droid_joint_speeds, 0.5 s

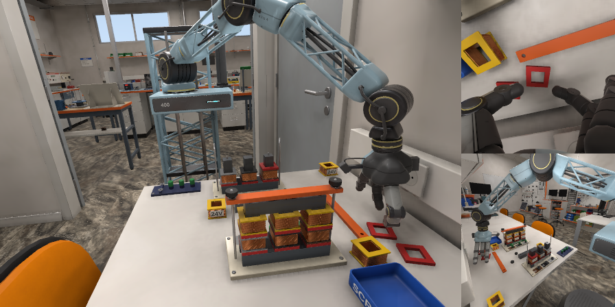R joints -33 66 10 65 -8 44 -118, 740 548 54, 3 10 -99, -94 34 0, 52, tips 0 -39 163, 30 124 157, 0 36 165, -30 124 157. Torso joints 536. Camera 1231 133 430, -94 7 -34, 9 99 -6

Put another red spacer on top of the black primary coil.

[0.00, 0.08, 0.00, -0.04, -0.01, -0.04, 0.00, 0.66, 0.000, 0.000, -0.009, 0.000, 0.008, -0.004, 0.000, 0.008, 0.001, 0.000, 0.006, -0.005, 0.000]
